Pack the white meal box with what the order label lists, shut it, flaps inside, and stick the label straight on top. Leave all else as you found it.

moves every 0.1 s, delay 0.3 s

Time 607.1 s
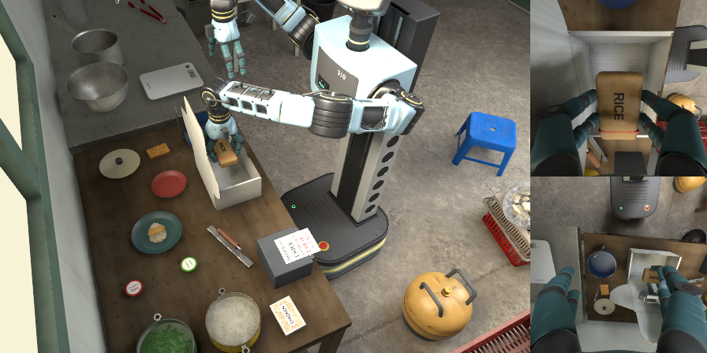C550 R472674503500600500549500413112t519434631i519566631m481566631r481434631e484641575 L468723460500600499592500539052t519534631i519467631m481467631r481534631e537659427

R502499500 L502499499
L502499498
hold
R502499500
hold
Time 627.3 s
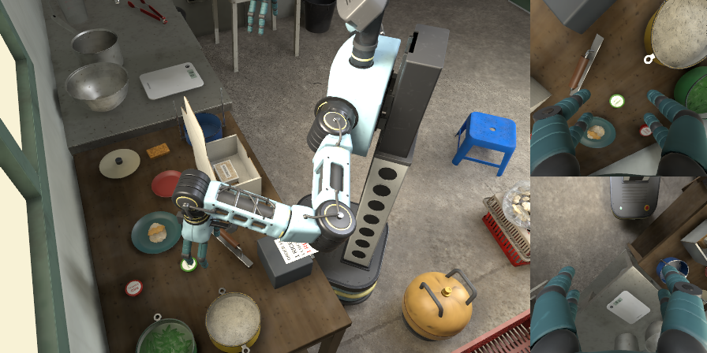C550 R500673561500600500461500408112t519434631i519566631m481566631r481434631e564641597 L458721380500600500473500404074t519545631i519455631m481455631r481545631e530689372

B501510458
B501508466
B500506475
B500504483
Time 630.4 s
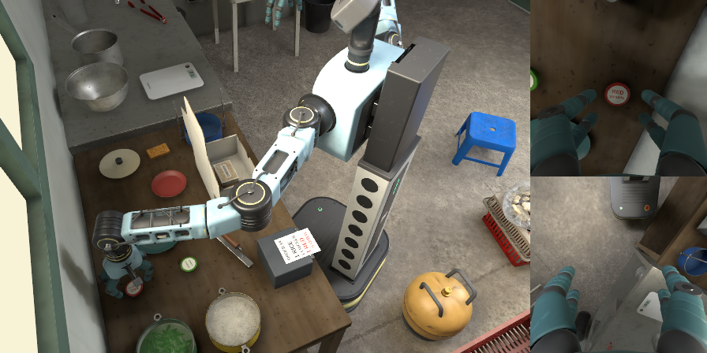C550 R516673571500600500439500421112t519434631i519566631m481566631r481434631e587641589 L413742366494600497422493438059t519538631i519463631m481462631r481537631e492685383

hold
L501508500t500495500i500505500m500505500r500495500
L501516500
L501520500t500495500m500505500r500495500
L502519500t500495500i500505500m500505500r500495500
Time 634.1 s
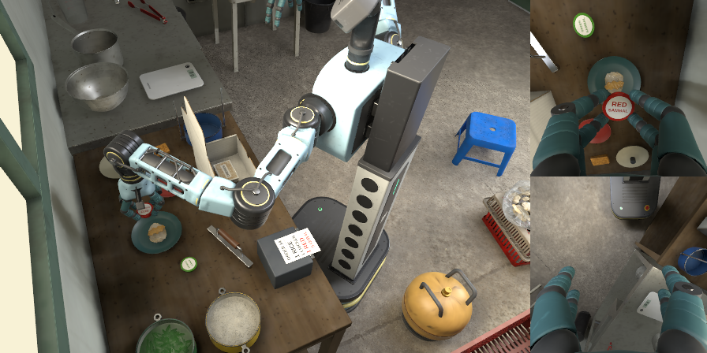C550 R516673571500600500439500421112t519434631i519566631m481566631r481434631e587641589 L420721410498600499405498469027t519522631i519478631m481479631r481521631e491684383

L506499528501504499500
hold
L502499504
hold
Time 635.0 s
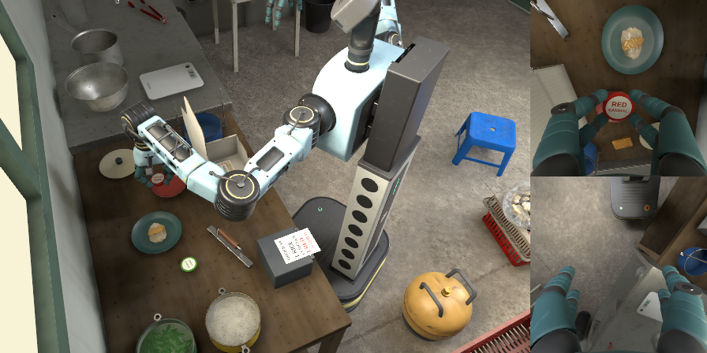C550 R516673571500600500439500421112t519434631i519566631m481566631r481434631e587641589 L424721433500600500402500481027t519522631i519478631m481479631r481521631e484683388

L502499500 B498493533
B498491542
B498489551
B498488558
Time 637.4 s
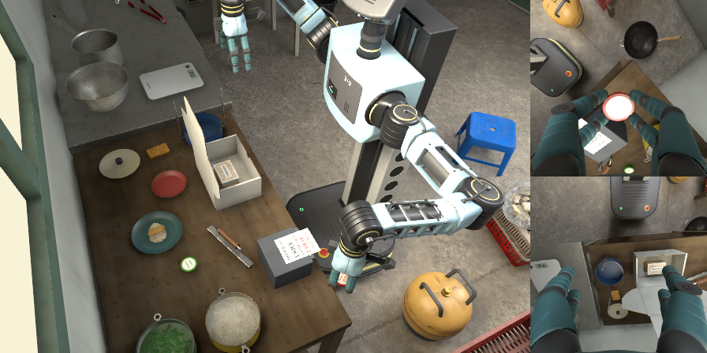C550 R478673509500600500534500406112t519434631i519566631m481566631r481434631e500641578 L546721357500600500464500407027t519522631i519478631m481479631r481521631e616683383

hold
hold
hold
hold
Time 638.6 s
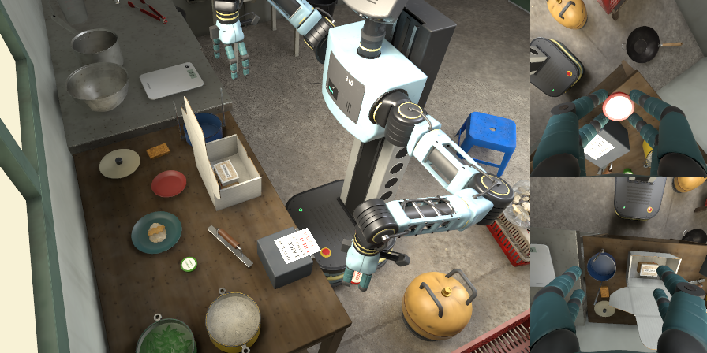C550 R474676503500600500551500414096t519444631i519557632m481557632r481443632e496642574 L551721359500600500466500406027t519522631i519478631m481479631r481521631e620683386

R462521481499448501500t500512500i500489500m500489500r500511500 L461500551500514500500
R462521481499448501500t500512500i500489500m500489500r500511500 L460500552501515501500
R460522480499448501500t500512500i500489500m500489500r500511500 L459500552501516501500
R459522480499449501500t500512500i500489500m500489500r500511500 L459501552501517501500
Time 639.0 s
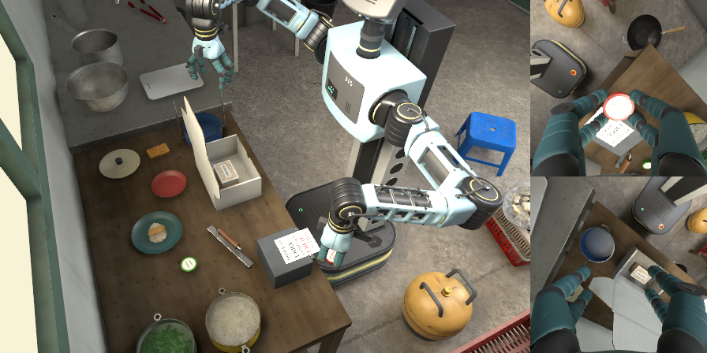C550 R459683495501600500590499457072t519457631i519545631m481545631r481455631e489648564 L538721374501600499454500411027t519522631i519478631m481479631r481521631e614683383

R462521481499456502500t500511500i500488500m500488500r500512500 L459501552500518500500
R468518484500466502500t500505500i500489500m500489500r500511500 L459501552500518500500
R480511491500480502500t500503500i500494500m500494500r500506500e501509476 L459500552501518500500e445497503
Rt500502499i500498499m500498499r500502499e502502487 L459500552501518501500
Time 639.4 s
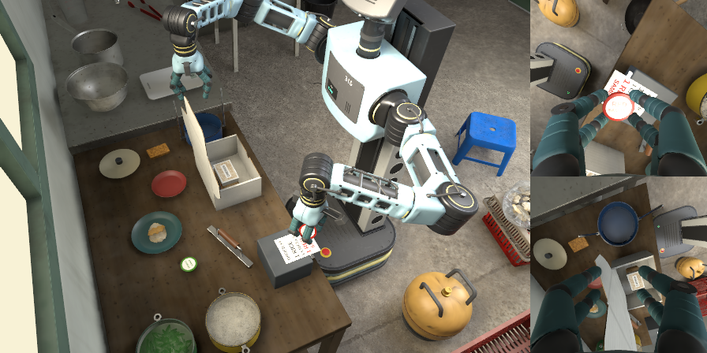C550 R445691488502600500599499516045t519472631i519533631m481533631r481467631e485655553 L524722391500600499438500421027t519522631i519478631m481479631r481521631e600684380

R499500500499497501500t500506499i500493498m500493498r500507498 L459500552501518501500
R501499501t500501500i500498500m500498500r500502500 L459500553500519501500
L459500552500518501500
L458500552500518501500
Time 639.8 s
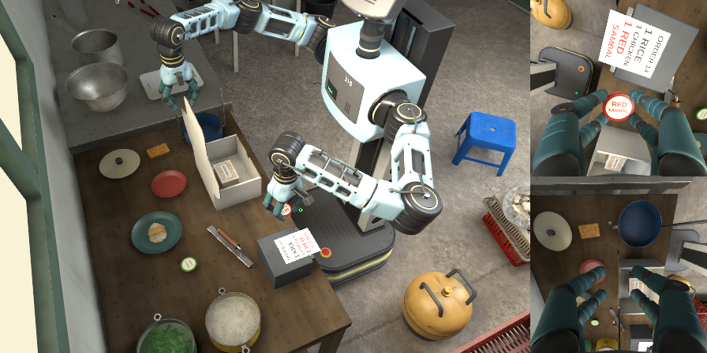C550 R439695485500600500592499539032t519477631i519525631m481525631r481475631e485658543 L510722409501600500423500437027t519522631i519478631m481479631r481521631e581684380

L459500552500517501500e445496530
L459500552500517501500e450495532
L459500551500516501500
L459500551501515501500
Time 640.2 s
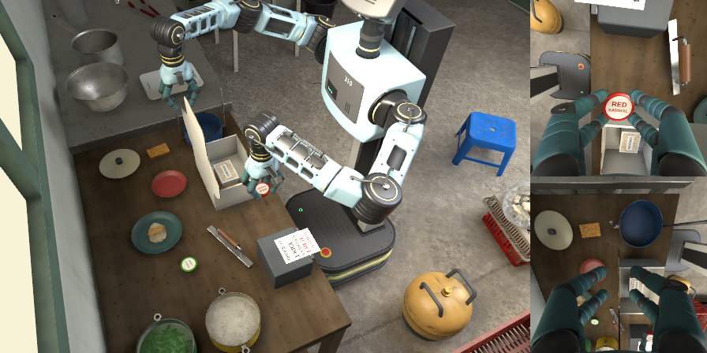C550 R438695485500600500592500540030t519478631i519523631m481523631r481477631e485658543 L495722427501600499411500455027t519522631i519478631m481479631r481521631e561684387

L459501551501514501500
L460501549501513501500
L466500542500511501500
L474500533500508502500
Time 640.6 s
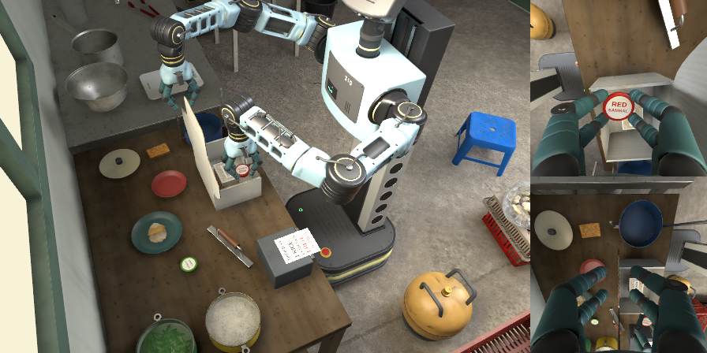C550 R438695485500600500592500540030t519477631i519523631m481523631r481477631e485658544 L481723445501600500404501473027t519522631i519478631m481479631r481521631e544682399

L485499519
hold
L499499501500500501500
hold
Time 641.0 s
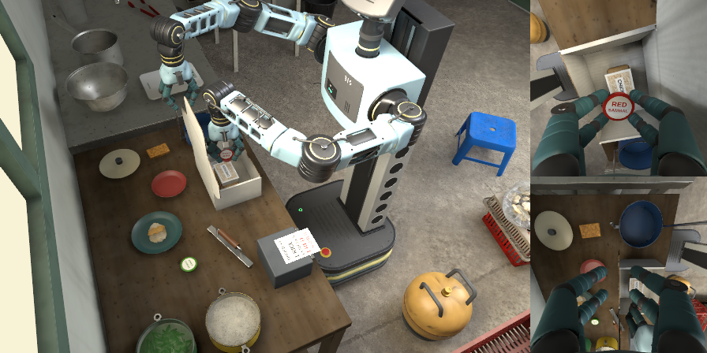C550 R438695485500600500592500540030t519477631i519523631m481523631r481477631e485658544 L470723459501600500401501485027t519522631i519478631m481479631r481521631e532681414

hold
L501510500
L501521500
L501530500e501513498
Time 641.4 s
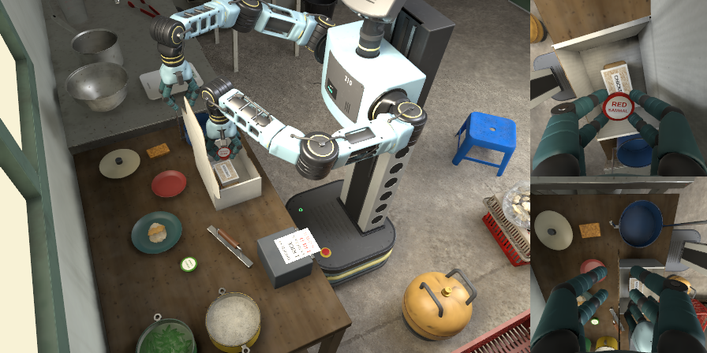C550 R438695485500600500592500540030t519477631i519523631m481523631r481477631e485658544 L469723460500600500401500485027t519522631i519478631m481479631r481521631e531681417

L501532500e501512498
L501527500
L501520500
L501514500
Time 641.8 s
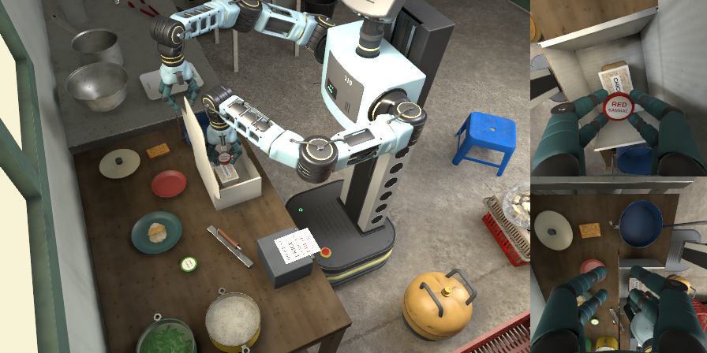C550 R438695485500600500592500540030t519477631i519523631m481523631r481477631e485658544 L469730460500600500401500485027t519522631i519478631m481479631r481521631e531684416

L501511500
L501507500
hold
hold
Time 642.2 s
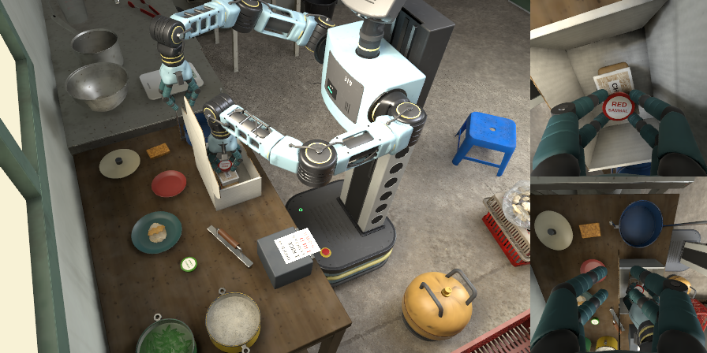C550 R438695485500600500592500540030t519477631i519523631m481523631r481477631e485658543 L469738460500600500401500485027t519522631i519478631m481479631r481521631e531687416

hold
hold
hold
L502500499
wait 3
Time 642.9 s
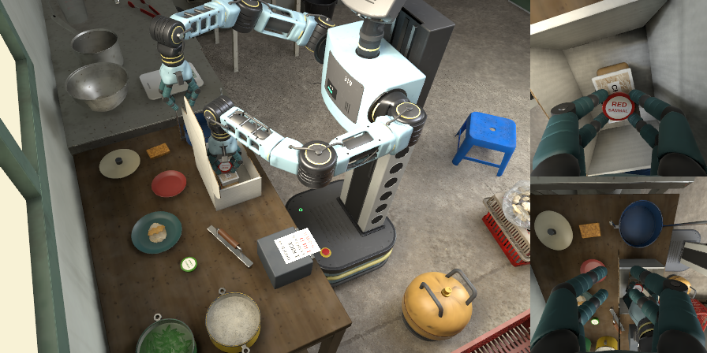C550 R438695485500600500592500540030t519477631i519523631m481523631r481477631e485658543 L469739460500600500401500485027t519522631i519478631m481479631r481521631e531688416

hold
L501499500t500498499i500503499m500502500r500497499
L501498500t501500500i500499500m500501500r500500501
L501497500t500502500i500498500m500498500r500502500
L501494500t500505500i500496500m500496500r500504500
L501486500t499509500i500492500m500491500r500509499
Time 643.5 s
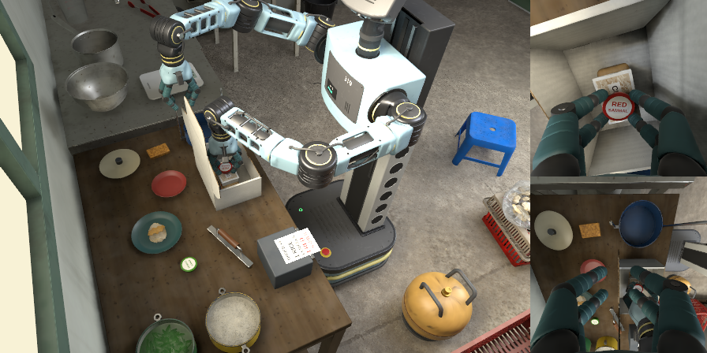C550 R438695485500600500592500540030t519477631i519523631m481523631r481477631e485658543 L469739460500600500401500485027t519522631i519478631m481479631r481521631e531688415

L502476499t500507500m500493500
L506462492500499500500t500504500r500505500
L512452484500498500500i500498500
L518449473500496500500
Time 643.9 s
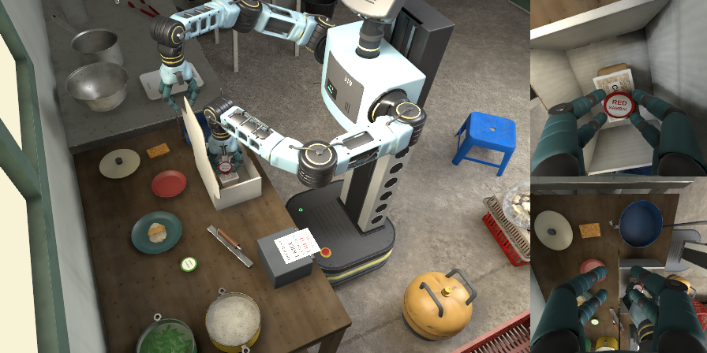C550 R438695485500600500592500540030t519477631i519523631m481523631r481477631e485658543 L469737460500600500401500485036t519527631i519474631m481475631r481525632e531687415

L523452465500494500500e519478474
L526456459500493500500e524474471
L528459457500492499500e530472470
L528460456500492499500e532470473
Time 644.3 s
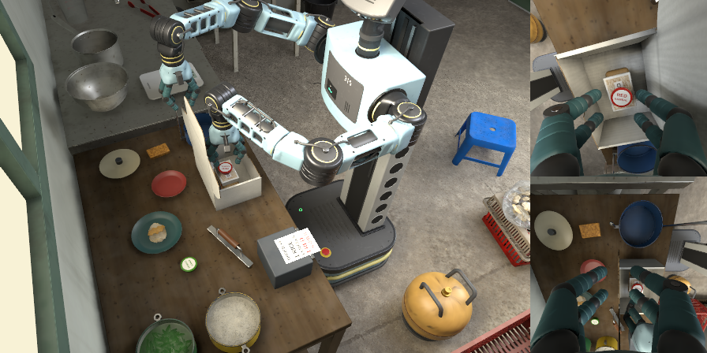C550 R438695485500600500592500540030t519477631i519523631m481523631r481477631e485658543 L472723455500600500401500483045t519530631i519470631m481470631r481530631e534682412

L526461456500492499500e531470478
L514462455500492499500e524472487
L499465455500492499500e511478498
L476474462500493499500e491485514
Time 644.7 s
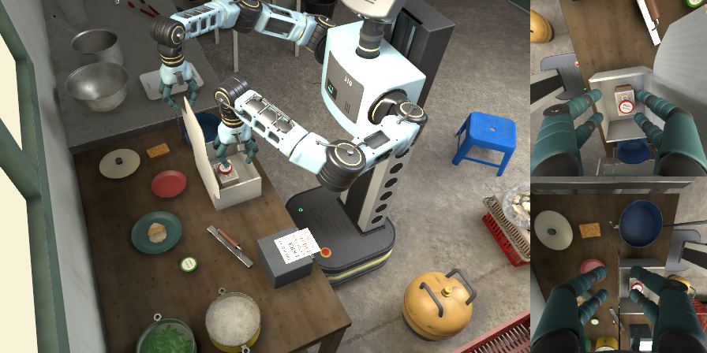C550 R438695485500600500592500540030t519477631i519523631m481523631r481477631e485658543 L480708441499600500403499475045t519530631i519470631m481470631r481530632e543672401

L459485473499493500500e474492528
L454493484499495500500e468496536
L461498491499496500500e470498536
L477499495e481498525
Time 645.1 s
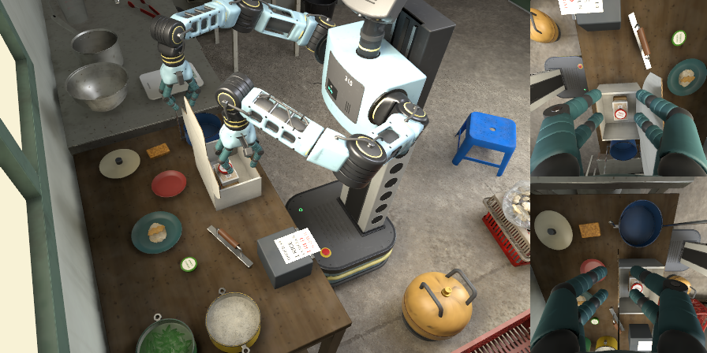C550 R439695485500600500592500540030t519477631i519523631m481523631r481477631e485658543 L481696425500600501406500466045t519530631i519470631m481470631r481530632e549664398

hold
hold
L501500501
hold
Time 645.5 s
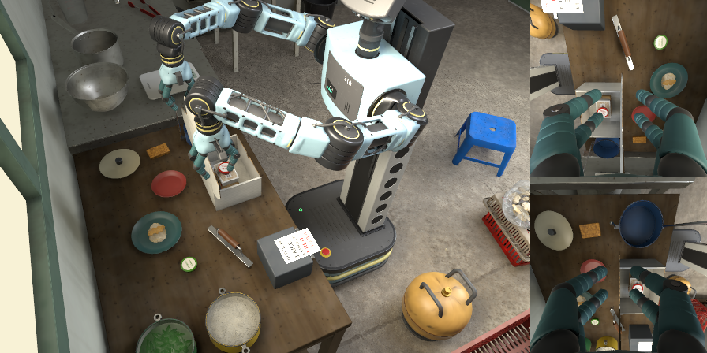C550 R438695485500600500592500540030t519477631i519523631m481523631r481477631e485658543 L467695420501600501408502461045t519530631i519470631m481470631r481530632e539663410

hold
hold
L501500501
hold
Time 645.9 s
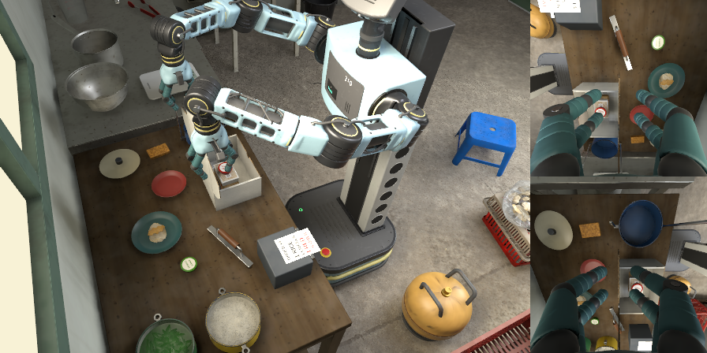C550 R439695485500600500592500540030t519477631i519523631m481523631r481477631e485658543 L467695420500600500408500461045t519530631i519470631m481470631r481530632e539663410

L501500501
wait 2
R501511501t500505500i500494500m500494500r500506500 L502511501t500495500i500506500m500505500r500494500
R501522501 L502522501
R501530501t500505500i500494500m500494500r500506500 L501530500t500495500m500505500r500494500
R501528501t500505500i500494500m500494500r500506500 L500529500t500495500i500506500m500505500r500494500
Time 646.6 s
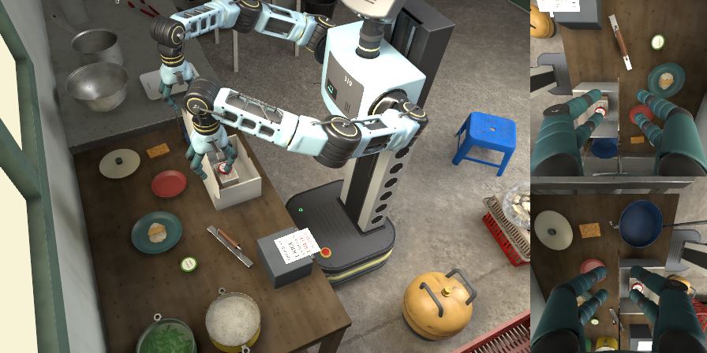C550 R438695485500600500592500540030t519477631i519523631m481523631r481477631e485658543 L466695420500600500408500461045t519530631i519470631m481470631r481530632e539663410

R501519501t500505500i500494500m500494500r500506500 L501519501t500495500i500506500m500505500r500494500
R502509501t500505500i500494500m500494500r500506500 L502509501t500495500i500506500m500505500r500494500
Rt500505500i500494500m500494500r500506500 Lt500495500i500506500m500505500r500494500
Rt500505500i500494500m500494500r500506500 Lt500495500i500506500m500505500r500494500
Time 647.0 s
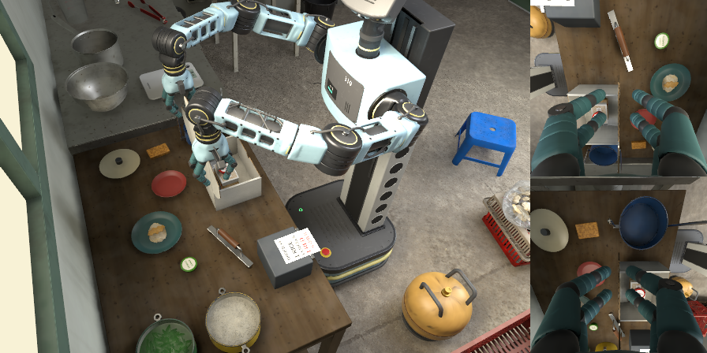C550 R438703485500600500592500540018t519483631i519517631m481517631r481483631e483661546 L466703420500600500408500461033t519525631i519476631m481475631r481524632e539667407

Rt500505500i500494500m500494500r500506500 Lt500495500i500506500m500505500r500494500
Rt500505500i500494500m500494500r500506500 Lt500495500i500506500m500505500r500494500
Rt500502499i500498499m500498499r500502499 Lt500495500i500506500m500505500r500494500
Rt500503498i500494497m500494497r500506497 Lt500495500i500506500m500505500r500494500
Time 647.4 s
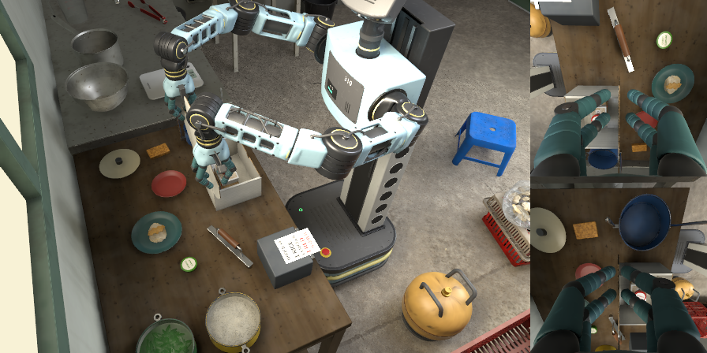C550 R439706485500600500592500540004t519490631i519510631m481510631r481490631e483662547 L466706421500600500408500461020t519518631i519483631m481481631r481517632e540668406

Rt500506496i500490494m500489494r500511494 Lt500495500i500506500m500505500r500494500
Rt500506497i500490495m500490495 Lt500495500i500506500m500505500r500494500
Rt500505498 Lt500495500m500505500
Rr500509496 Lt500495500i500501499m500505500r500499499
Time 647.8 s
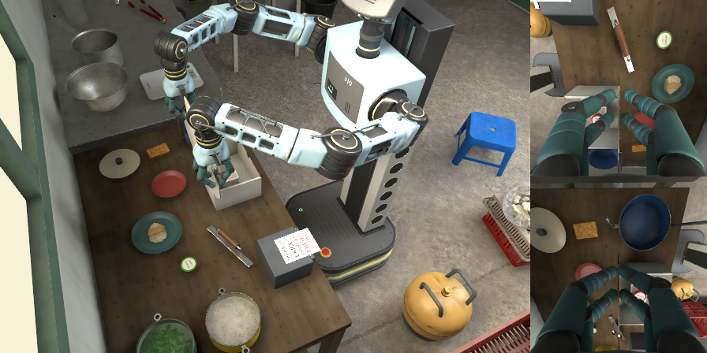C550 R438706485500600500592500540000t519492631i519507632m481507632r481492632e483662547 L466706421500600500408500461007t519512631i519489632m481487631r481510632e540668406

Lt500500499m500505500
Lt500497498i500509497m500505498r500492497
Lt500494497i500514494m500509495r500486494
Lt500493497
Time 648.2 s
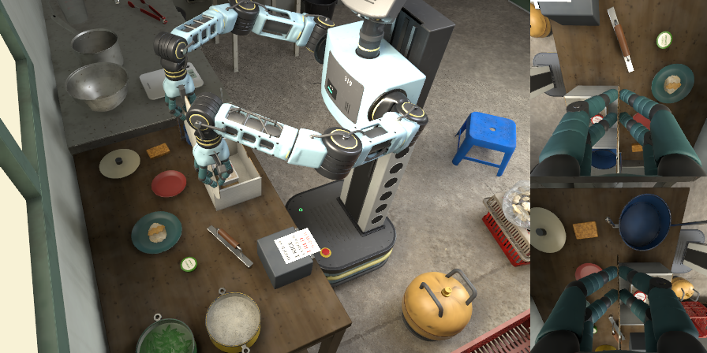C550 R439706485500600500592500540000t519492630i519506631m481507631r481493631e483662547 L466706421500600500408500461000t519508632i519492632m481491631r481507632e540668406

hold
Lr500488495
hold
hold
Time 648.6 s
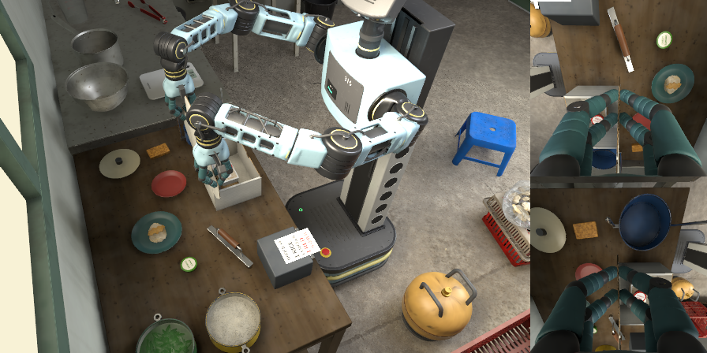C550 R438706485500600500592500540000t519492630i519506631m481507631r481493631e483662547 L466706421500600500408500461000t519507631i519494632m481493631r481506632e540668406

hold
R501499501
hold
R501499502
hold
hold
R501499501
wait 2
Re497510497
Re495516497
Re494520496
R502499502500504500500 L503500501500496500500
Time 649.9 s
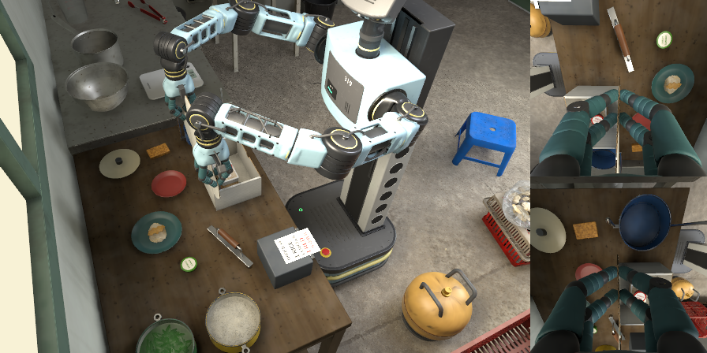C550 R438706485500600500592500540000t519492630i519506631m481507631r481493631e483662547 L466706421500600500408500461000t519507631i519494632m481492631r481506632e540668406

R505499503500511500500 L505500502500489500500
R509499503500519500500 L509499504500481501500
R512499504500526500500 L511499506500474501500e506499493
R514499503500531500500e498503507 L512499508500470500500e506497494
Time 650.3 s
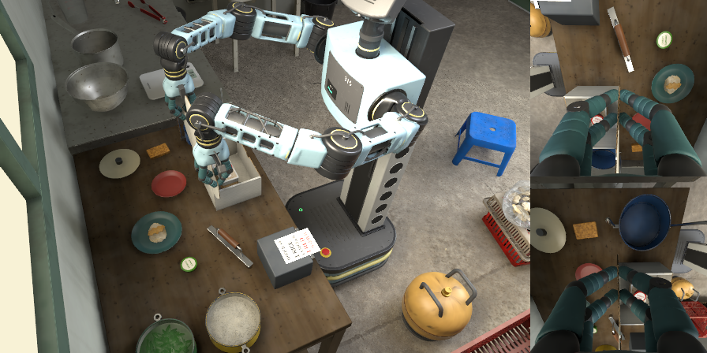C550 R438706485500600500592500539000t519492630i519506631m481507631r481493631e481667547 L466706421500600500408500460000t519507631i519494632m481492631r481506632e540668406

R515499502500533500500 L511500510500468500500e505497496
R515499500500533500500i500492497 L510500511500467500500e502497498
R515499499500533500500 L509499513500467500500
R515499497500533500500 L509499513500466500500
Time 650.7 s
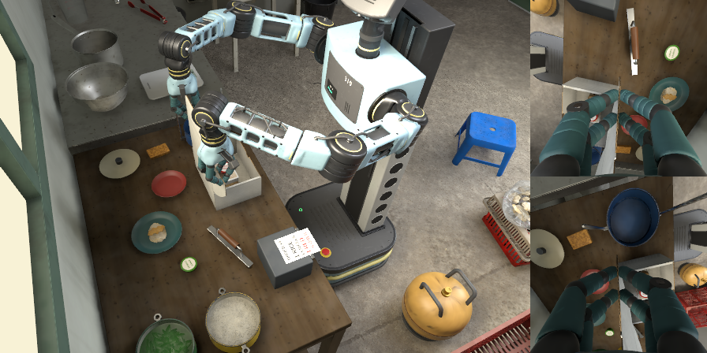C550 R442706486500600499599500513000t519492631i519506631m481507631r481494631e481667551 L469706422499600500423499437000t519507631i519494631m481492631r481505632e542668404

R515499496500534499500 L508499514501466500500
R515499495500534499500 L506500514501467500500
R514499494500533500500 L505500515501467500500
R514499493499533501500 L504500515500467501500e497496504
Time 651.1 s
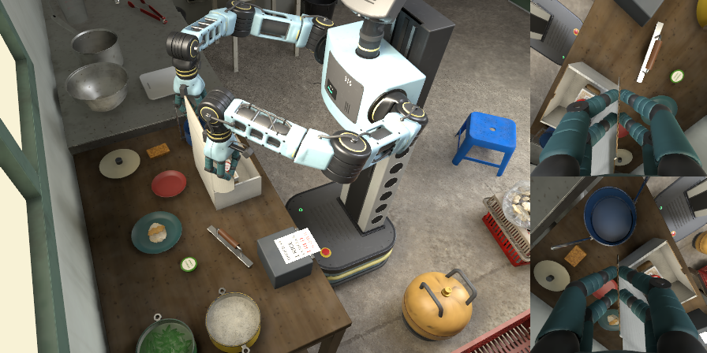C550 R446706486499600500596501473000t519492631i519506631m481507631r481493631e480668553 L472706426499600499454499411000t519507631i519494631m481492631r481506632e544667402

R513500492499533501500 L503500516500467502500e499495503
R515501492497533503500 L504501516499467504500
R517503493496532506500 L506503517499468507500
R520506496493529511500 L510507518497471513500
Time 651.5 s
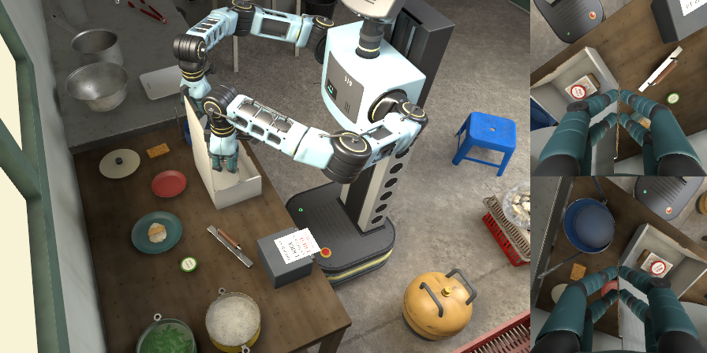C550 R451706484499600500578501437000t519492631i519506631m481507631r481493631e481667553 L474706431499600500492499400000t519507631i519494631m481492631r481506632e544666403

R523509499490525516500 L515510518496476518500
R526514503487518521500 L520515517494482524500
R527519506485512524500e500507534 L523520515492488528500e526499480
R528521503487503523500e494535522 L521521512492494526500
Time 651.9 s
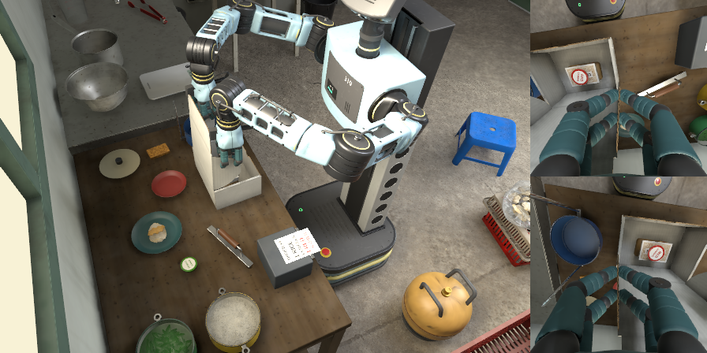C550 R456707481492600497548501413000t519492631i519506631m481506631r481492631e481666555 L475707436492600496530499405000t519507631i519494631m481492631r481506632e546665401

R521517503490500518500e489577507 L516518509493498520500i500510496m500510496r500489495
R511513505493501513500e492582500 L511514506495500514500e506503496
R505511507494502511500i500491496m500495498r500513495e499561501 L508512504495500511500
R505511506495501511500e503540503 L508512504495500510500
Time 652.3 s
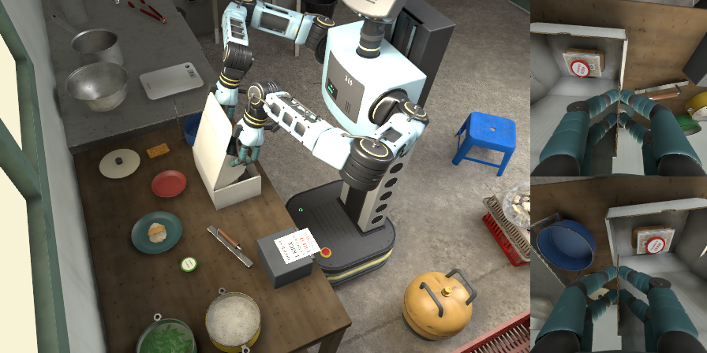C550 R464713482464592485533498406000t519492631i519506631m481506631r481492631e480669566 L482713441464592483547502412000t519507631i519494631m481492631r481506632e554664395

R509512505495500513500e505537503 L510513504494501511500
R511519506494499518500m500492497r500511495e508543508 L512520503491502516500
R512524507494497523500e511542513 L513525503487504520500
R511524508495495523500e512533516 L513525502486505520500
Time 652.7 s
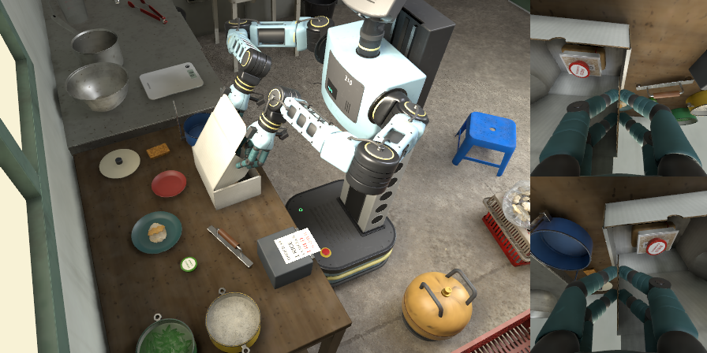C550 R467717483450584478533495406000t519493631i519506631m481506631r481492631e479691567 L484717443450583478546505412000t519507631i519494632m481492631r481506632e556665393

R508518506497495519500 L509520501488505515500
R503507503500497509500 L504509500494503506500
R500497501503499499500 L500498499499501497500
R496487499506500490500 L497488497503500489500
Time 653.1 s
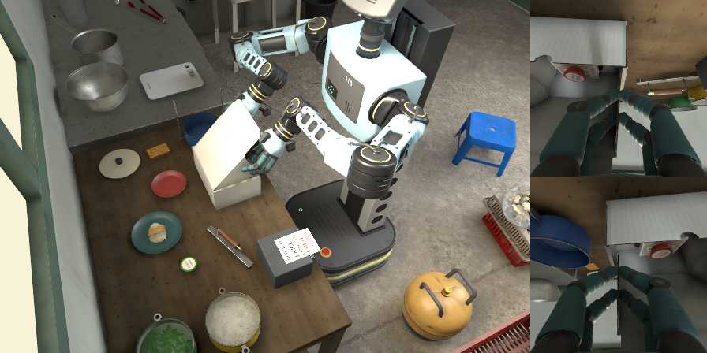C550 R470724485432568471537497407000t519492631i519506631m481506631r481492631e482705571 L488724443432567470542503409000t519507631i519494632m481492631r481506632e556668392

R493480497507500484500 L494482495506500483500
R491477496508500480500 L491478495508500480500
R489476495509500479500 L489478495509500479500
R489478495508500480500 L489479495508500481500
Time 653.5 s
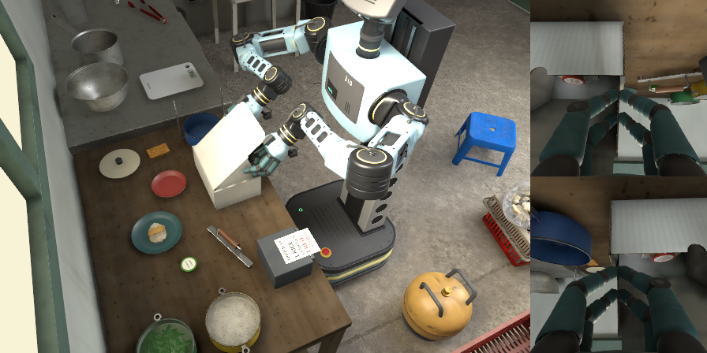C550 R470725486430565470539500408000t519492631i519506631m481506631r481493631e483706572 L489725443430565470540500408000t519507631i519493632m481493631r481506632e556668392

R491481495507500484500 L490483495507501483500
R495488497504500490500 L494489497505501489500e497494504
R498494499502500495500
Li500512494
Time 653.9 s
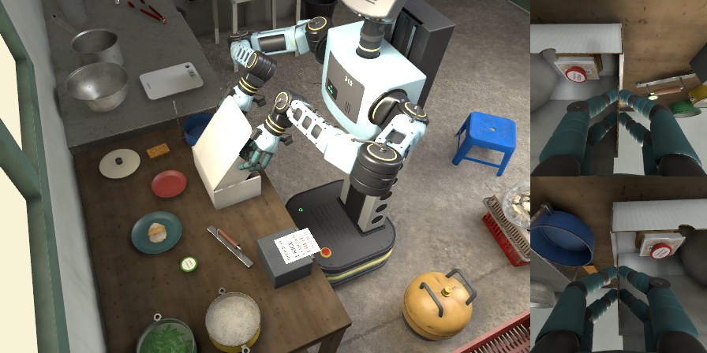C550 R467718484448583478540500408000t519492631i519506631m481507631r481493631e480701565 L486718442448582477540500408000t519507631i519493632m481493631r481506632e558665392

L501500501
hold
Rt500504498i500494497m500494497r500507496 Lt500496498i500508496m500507497r500492496
R502498500t500501499i500498499m500498499r500502499 L501499501t500499500i500502499m500502499r500498499
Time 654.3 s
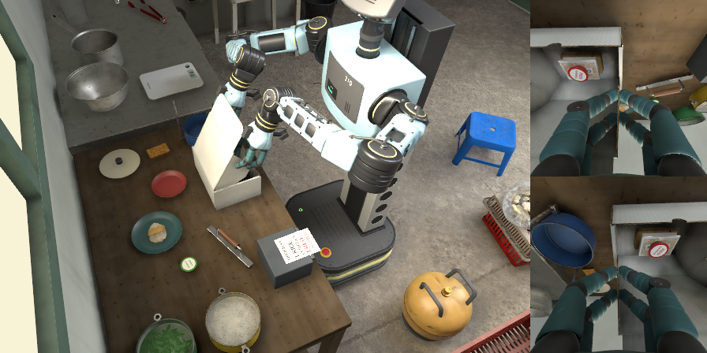C550 R465715484456588481540500408000t519492631i519506631m481506631r481493631e479699562 L484715441456588481539500408000t519507631i519493632m481493631r481506632e557663393

R502497501t500499500i500501500m500501500r500499500 L501498501t500501500i500499500m500499500r500501500
Rt500497500i500504500m500504500r500497500 L502497501t500503500i500497500m500496500r500503500
R504496502t500495500i500507500m500507500r500495500 L504496502t500505500i500493500m500494500r500506500
R513494505501499500500t500481500i500519500m500519500r500481499e498491504 L513494506499501499500t500518500i500480499m500482500r500520499
R521490511503496499500t500474500i500527500m500527500r500474500e498483507 L522490510498504498500t500515500i500483499m500486500r500517499
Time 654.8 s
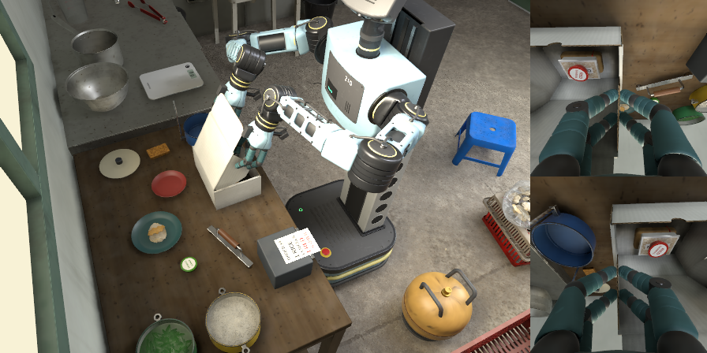C550 R466714484456588481540500408000t519491631i519507631m481507631r481491632e479699562 L484715441456588481539500408000t519508631i519492632m481491631r481508632e557663393

R523484520506489499500t500476499m500522500e498473520 L530484516495510496500i500489499r500512499
R519479528509482499500t500489499e500467531 L532478520492518495500
R509477534511475499500t500498500r500495499e504465539 L528477521488525494500
R501477536512470499500e509466543 L523477521486529493500e500490504
